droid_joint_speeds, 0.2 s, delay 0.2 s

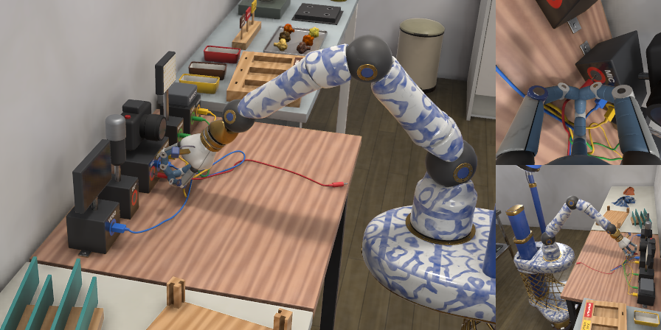R joints -31 36 -30 99 43 10 32, 697 66 39, 66 -3 -75, 36 -86 36, 1, tips 0 -5 134, 7 5 132, -8 9 134. Torso joints 409. Base. Camera 135 1695 989, 20 -86 -47, -97 -24 3

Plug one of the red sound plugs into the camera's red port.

[0.03, 0.04, 0.01, -0.05, 0.00, 0.02, 0.00, 0.97, 0.000, 0.010, -0.015, -0.015, -0.010, -0.021, 0.019, -0.010, -0.024, 0.000, -0.002, 0.000, 0.00]
